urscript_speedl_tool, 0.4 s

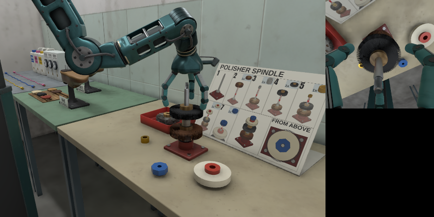R 74 210 730, 0 100 0, -33 0 -94, 116, tips 0 -66 153, 57 33 153, -57 33 153. Base. Camera 389, 0 31 95, 100 1 0

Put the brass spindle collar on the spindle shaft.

speedl(in_tool([0.001, 0.000, -0.022, 0.00, 0.00, 0.00]), a=5)
rq_move(64)
set_thumb([0.000, 0.017, 0.000])
set_index([-0.012, -0.006, 0.000])
set_middle([0.009, -0.006, 0.000])
set_base([0.000, 0.000, 0.000])
